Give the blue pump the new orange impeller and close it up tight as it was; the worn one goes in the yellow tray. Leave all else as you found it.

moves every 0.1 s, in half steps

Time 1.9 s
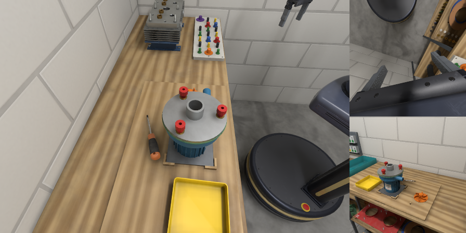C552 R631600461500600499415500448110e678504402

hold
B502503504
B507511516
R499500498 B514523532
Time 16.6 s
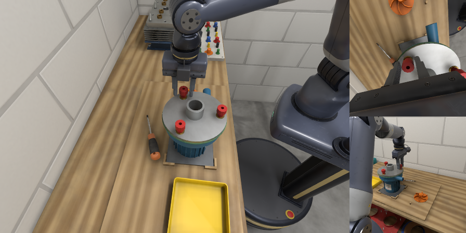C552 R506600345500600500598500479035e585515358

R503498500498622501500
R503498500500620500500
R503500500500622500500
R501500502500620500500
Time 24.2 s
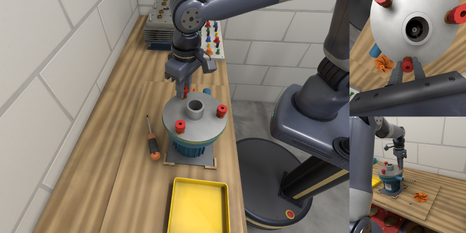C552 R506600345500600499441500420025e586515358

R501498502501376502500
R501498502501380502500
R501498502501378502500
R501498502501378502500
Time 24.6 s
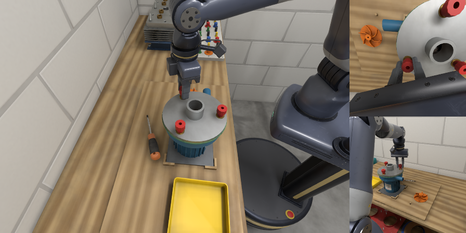C552 R506600345501600499538499408025e586515358

R501498502501380502500
R501498502501382502500
R501498502503378503500
R501498502503378503500
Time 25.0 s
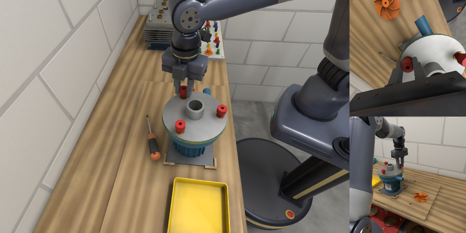C552 R506600345501600500596499472025e585515358

R501496502500378503500
R501496502500380503500
R501496502500378503500
R501496502500380503500
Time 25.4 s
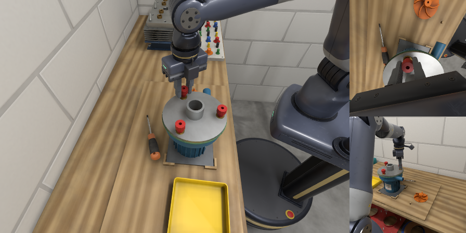C552 R506600345501600500588499547025e585515358

R501494502500378503500
R501494502500380503500
R501494502500388503500
R501494502498430501500
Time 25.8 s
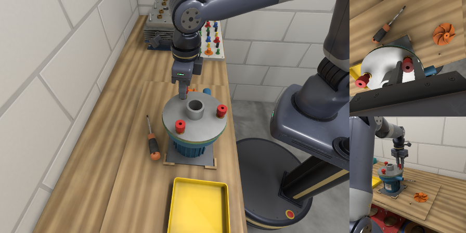C552 R506600345501600500513500599025e586515358

R501494502498474501500
hold
hold
R503498500500500500500
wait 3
R501496502498550501510
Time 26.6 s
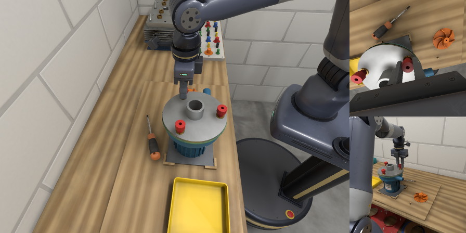C552 R506600345501600500509500600025e586515358

R501494502498600501500
R503494500498618501500
R503498500500618500500
R503500500500620500500
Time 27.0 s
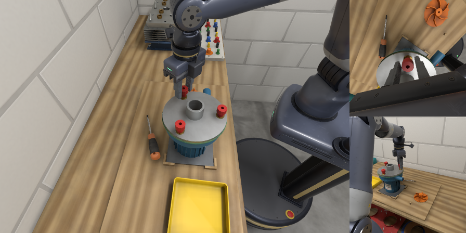C552 R506599345500600500578500563035e586514358

R501500502500620500500
R503498503500620500500
R504500502498622501500
R503500500498622501500
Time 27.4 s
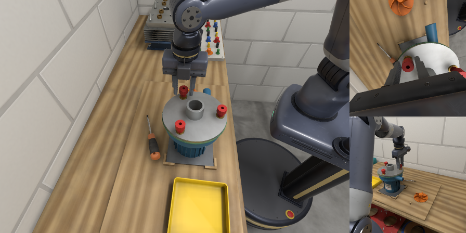C552 R506599345500600500598500478035e586514358

R503498500499620498500
R501498502499622498500
R501498502498620501500
R501498502498622501500
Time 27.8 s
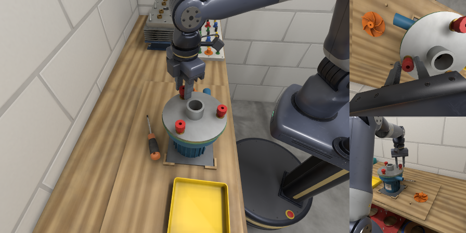C552 R506599345500600500544500410035e586515358

R503498500500620500500
R503500500500622500500
R503500500498622501500
R503498503498620501500
